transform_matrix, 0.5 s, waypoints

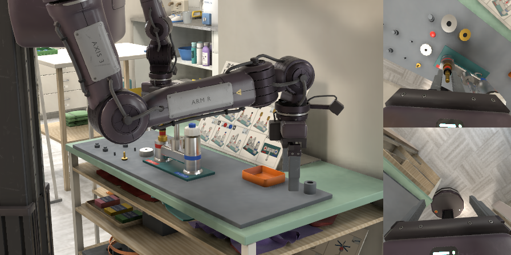R 477 -37 178, 0 0 -100, 0 -100 0, 110. L 159 564 138, 0 0 -100, 91 -42 0, 22. Base. Camera 335 -1282 608, -5 97 -25, 100 4 -2
right matrix: 1.000 0.000 -0.002 0.477 0.000 -1.000 -0.002 -0.037 -0.002 0.002 -1.000 0.178; gripper: 0.110
left matrix: 0.420 0.907 -0.003 0.159 0.907 -0.420 0.001 0.564 0.000 -0.003 -1.000 0.138; gripper: 0.022
base: 0.000 0.000 0.000

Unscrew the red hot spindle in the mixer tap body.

right matrix: 1.000 0.000 -0.001 0.477 0.000 -1.000 -0.002 -0.036 -0.001 0.002 -1.000 0.178
left matrix: 0.999 -0.053 0.000 0.160 -0.053 -0.999 0.000 0.565 0.000 0.000 -1.000 0.137
